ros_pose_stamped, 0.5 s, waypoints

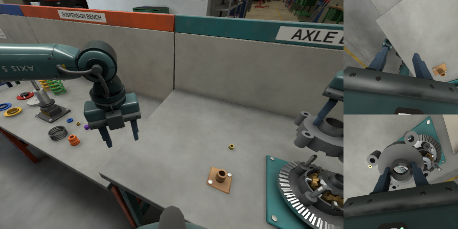R 382 -393 215, 1 0 -100, -73 -68 0, 46. L 386 132 164, 0 0 -100, 36 -93 0, 58. Base. Camera 116 -1 474, 77 0 -64, 0 -100 0
right_pose: {position: {x: 0.3820, y: -0.3929, z: 0.2147}, orientation: {x: 0.917, y: -0.399, z: 0.004, w: 0.000}}
right_gripper: {position: 0.0463}
left_pose: {position: {x: 0.3864, y: 0.1322, z: 0.1636}, orientation: {x: -0.983, y: -0.181, z: 0.001, w: 0.002}}
left_gripper: {position: 0.0584}
base: {forward: 0.0000, left: 0.0000, turn_left: 0.000}

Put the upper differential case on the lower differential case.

right_pose: {position: {x: 0.2956, y: -0.4023, z: 0.2136}, orientation: {x: 0.937, y: -0.349, z: 0.002, w: 0.001}}
right_gripper: {position: 0.0363}
left_pose: {position: {x: 0.3856, y: 0.1327, z: 0.1639}, orientation: {x: -0.983, y: -0.181, z: 0.000, w: 0.001}}
base: {forward: 0.0002, left: 0.0001, turn_left: 0.001}
